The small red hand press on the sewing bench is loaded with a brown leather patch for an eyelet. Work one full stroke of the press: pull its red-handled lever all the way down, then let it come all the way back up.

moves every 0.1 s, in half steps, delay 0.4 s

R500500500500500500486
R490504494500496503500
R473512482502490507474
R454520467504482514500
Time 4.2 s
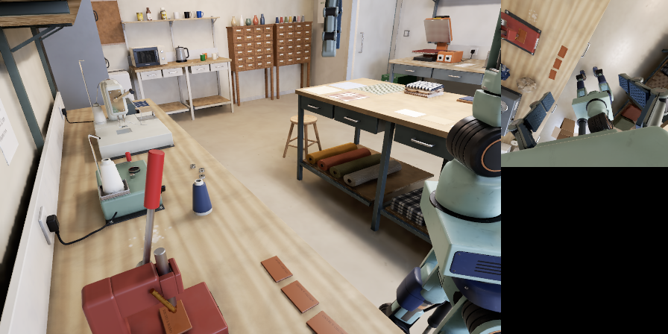C525 R541517428500600500529500596138e622474406

R437528457505474518482
R429530450503470521500
R425532449501470523476
R425532449501470523500
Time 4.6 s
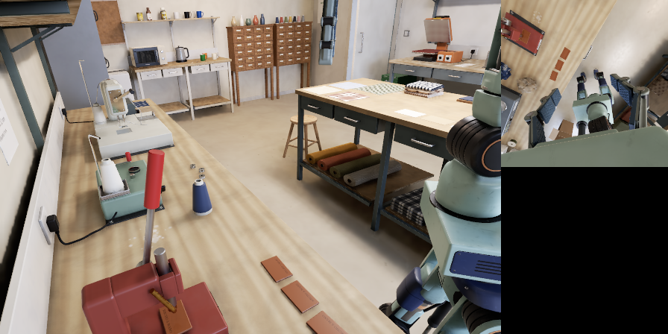C525 R535520425495600501522500597110e622474406

R422532447500470521500
R417534445497470521500
R415534446496472523500
R416534444496472523500
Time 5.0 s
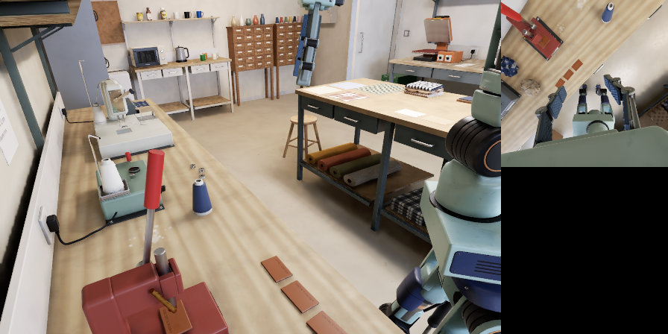C525 R520527414480598500500500600080e620474405

R414534443496472523500
R413534444494474522500
R415532446494476519500
R412532446493476517500
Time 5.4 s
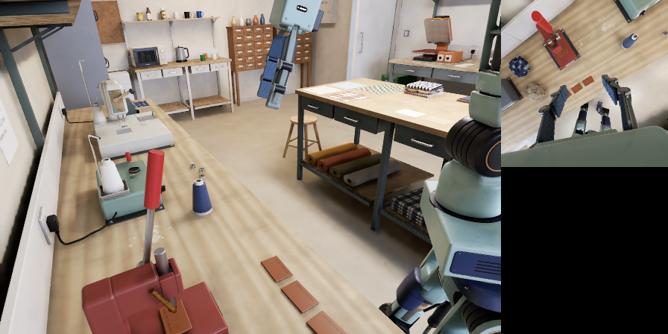C525 R499535400464593491476500597080e614474405

R413532447493478517500
R416528452494484516500
R425524458495492512500
R439520467496498507500
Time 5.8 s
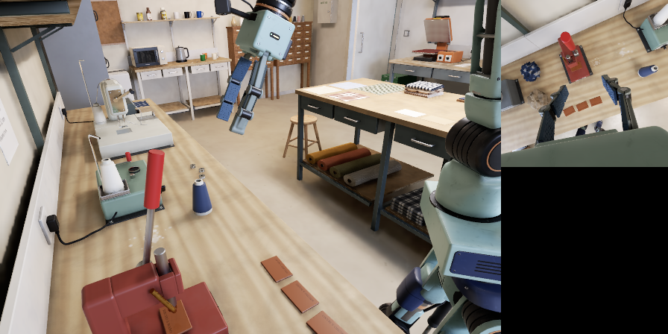C525 R481542389455587480459500591080e602475403

R455514476
R472508486
hold
R499500499
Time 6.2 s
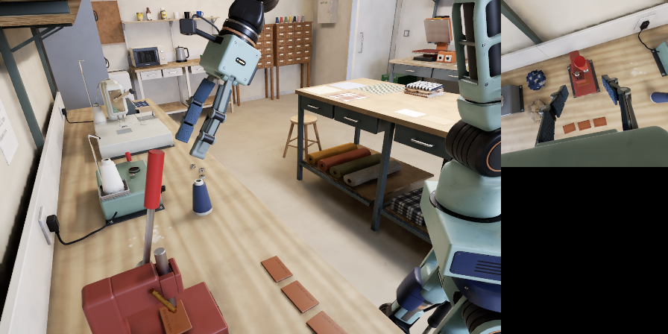C525 R467547381451584475454500589080e589479402

hold
R500500500500500500475
R488504495
R469512486500500500461
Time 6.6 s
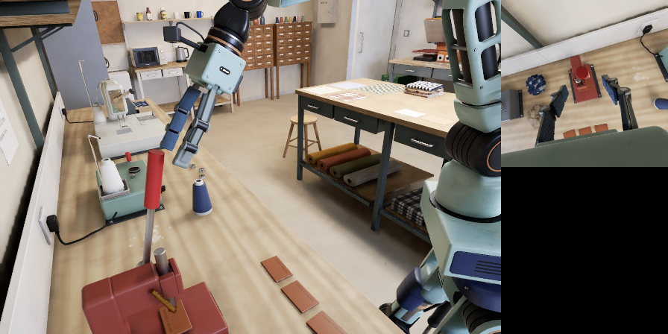C525 R463548379451583475454500589080e586480401

R462516482
R466514484
R480506490
hold
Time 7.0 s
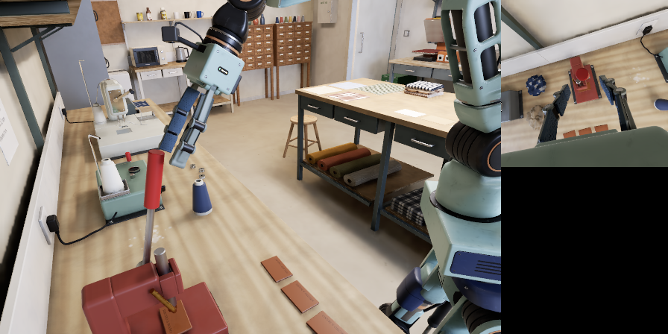C525 R459550377451583475454500589051e583481400

hold
R501500501499500501460
hold
hold
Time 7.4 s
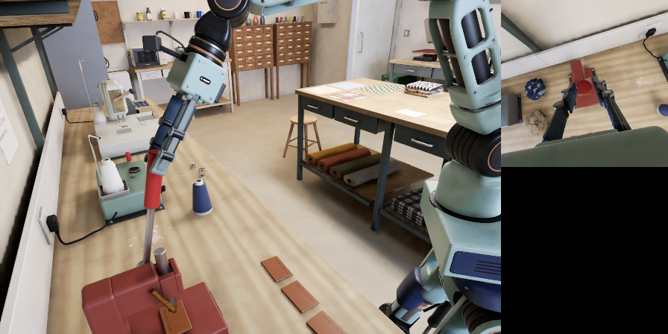C525 R456551375451583475454500589040e578484399

hold
hold
hold
R504500501
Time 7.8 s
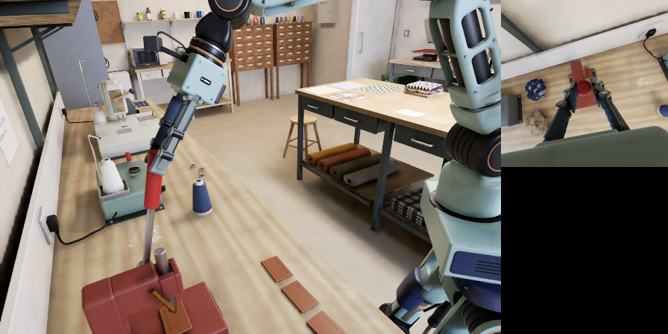C525 R456551376450583474454500589028e578484400

R519506509
R537514519
R557528529
R569540534
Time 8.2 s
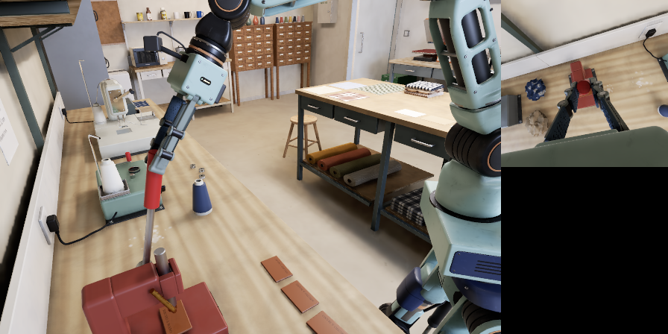C525 R456552376450582474454500589027e579483400

R572550537
R567558533
R561566530
R554570527
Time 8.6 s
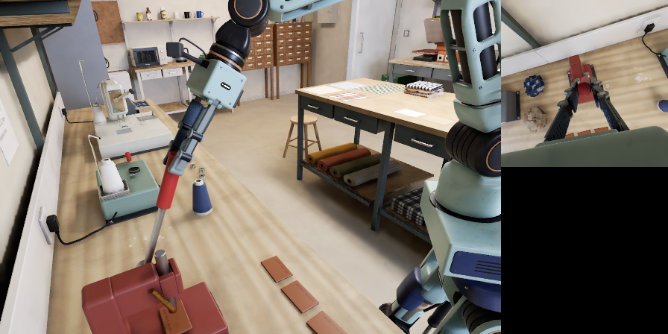C525 R467556381449582474454500589028e589479402

R545570521
R535566518
R526560513
R519552509
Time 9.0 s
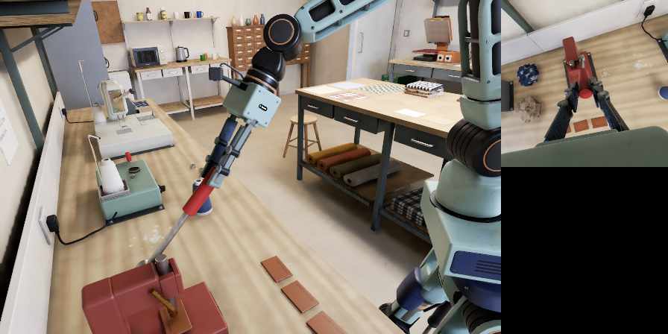C525 R482571389449582474455500589028e597477404

R512540505
R506530502
hold
R504526501502498494500
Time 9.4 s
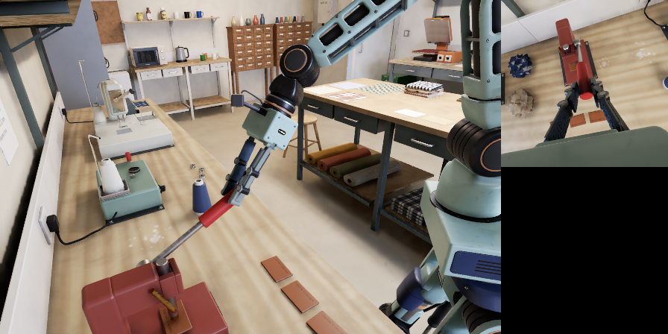C525 R487581392449582474455500589028e597476406

hold
hold
R496502496
R485478490
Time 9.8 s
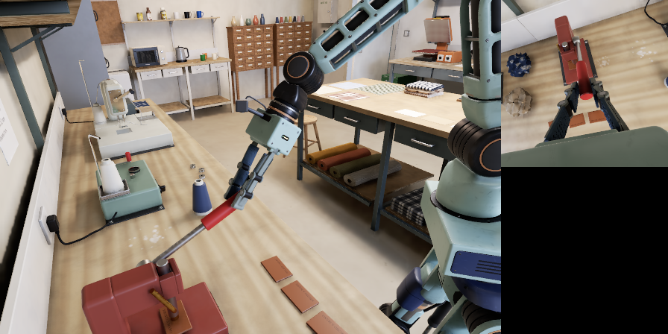C525 R488582392448581474455500589027e597476406

R468446482
R452422473
R440420468
R433424464
R427432459
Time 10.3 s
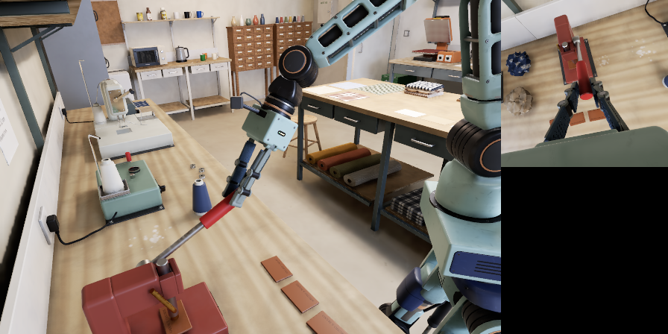C525 R485576391451584475454500589028e597477405

R422442458
R430456462
R437468465
R452478473
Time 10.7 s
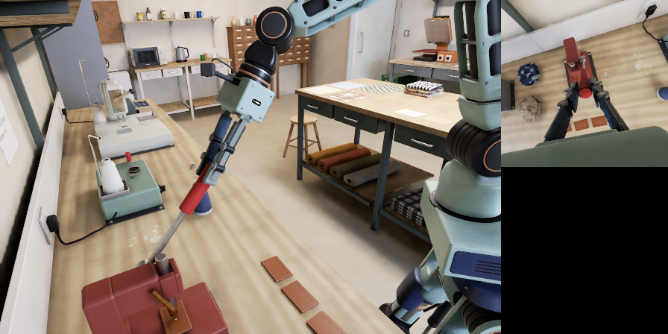C525 R472560384451583474454500589028e591478403

R465486479e472514483
R479492487e485508487
hold
hold
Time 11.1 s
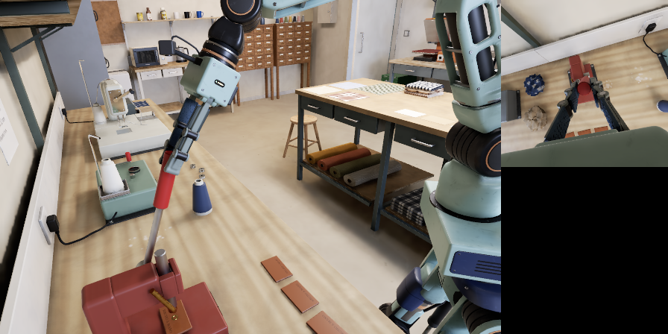C525 R458552377451583474453500589028e581482401

R499500499500502500515
hold
hold
hold
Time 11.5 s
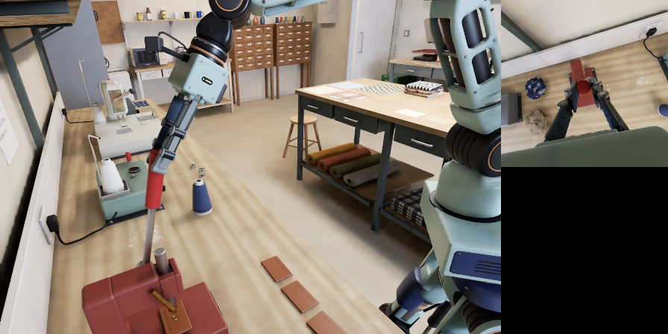C525 R456552376451583474453500589027e579483399

hold
hold
hold
hold
R503498503500500500538
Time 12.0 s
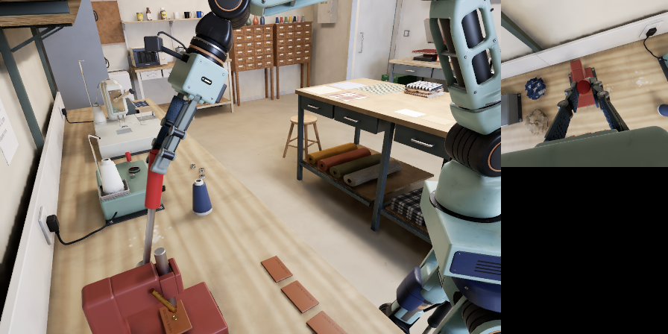C525 R456552376451583474454500589028e578484399

R520494510501500499500
R540488522504500496500
R561482533505500491500
R576480541506500487500
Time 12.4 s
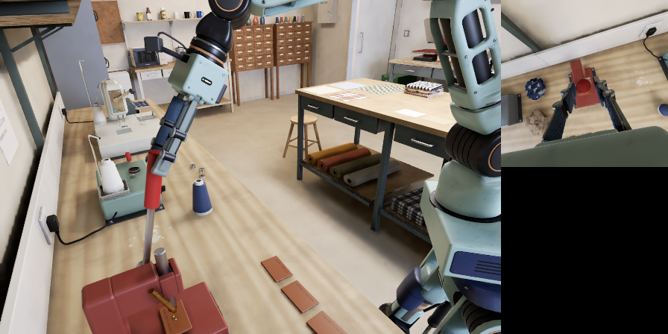C525 R456552376451583474454500589048e579483399

R583478545508500485500
R582478543508500485500
R567482536506500487500
R548488527504500490500
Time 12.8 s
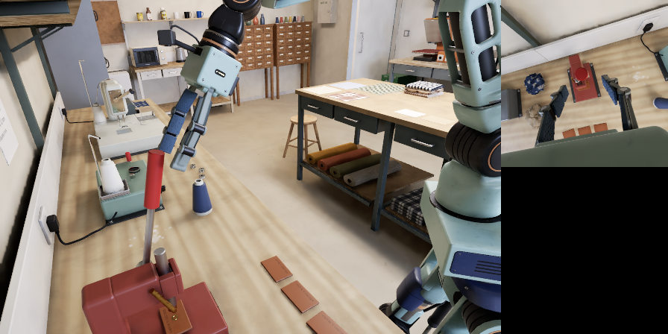C525 R466549381455586477454500589081e588479401

R525496514502500494500
R509498505
hold
hold
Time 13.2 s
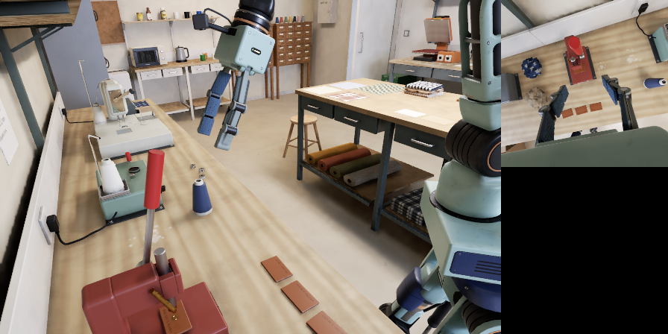C525 R482544389462591481454500589081e598476403

hold
hold
hold
hold
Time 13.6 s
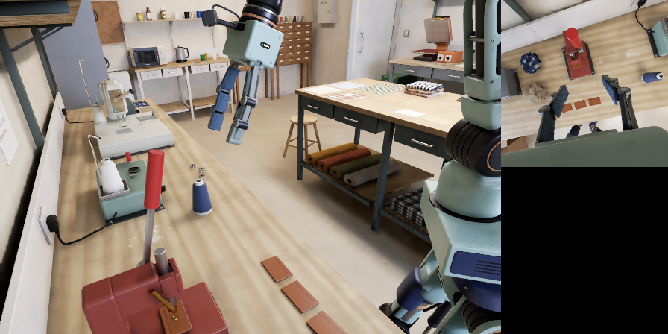C525 R485544390464591481454500589081e598476403

hold
hold
hold
hold
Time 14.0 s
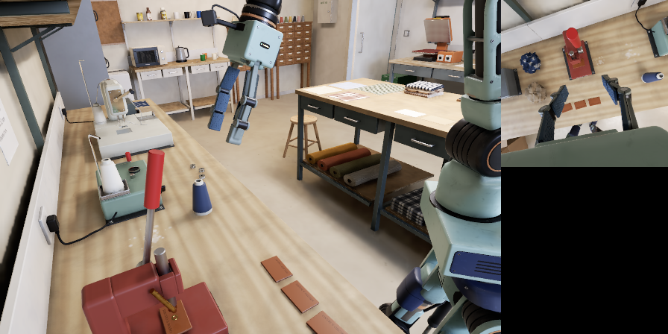C525 R485544390464591481454500589081e598476403

hold
hold
hold
hold
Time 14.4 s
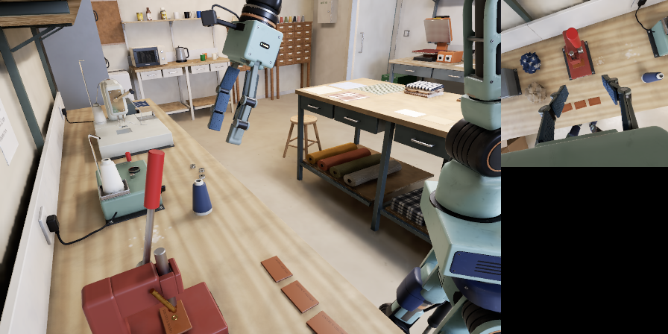C525 R484544390464591481454500589081e598476403

done
